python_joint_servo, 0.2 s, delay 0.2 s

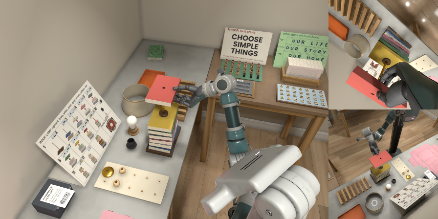R joints 19 41 44 99 63 -97 148, 516 -515 339, 97 25 5, 4 2 -100, 15, tips 15 33 124, 23 63 125, 6 62 125, -10 43 56, -22 42 51. Torso joints 717. Base. Camera 103 239 1054, 38 -61 -69, -85 -52 -1
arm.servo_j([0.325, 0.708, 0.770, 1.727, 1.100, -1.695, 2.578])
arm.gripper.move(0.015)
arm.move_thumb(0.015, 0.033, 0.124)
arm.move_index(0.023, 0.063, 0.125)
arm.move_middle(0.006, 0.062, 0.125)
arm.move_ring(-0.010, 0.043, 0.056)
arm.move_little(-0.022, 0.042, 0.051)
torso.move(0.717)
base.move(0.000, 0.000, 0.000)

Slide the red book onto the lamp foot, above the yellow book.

arm.servo_j([0.270, 0.623, 0.824, 1.728, 1.103, -1.630, 2.499])
arm.gripper.move(0.000)
arm.move_thumb(0.019, 0.065, 0.110)
arm.move_index(0.021, 0.045, 0.118)
arm.move_middle(0.005, 0.046, 0.117)
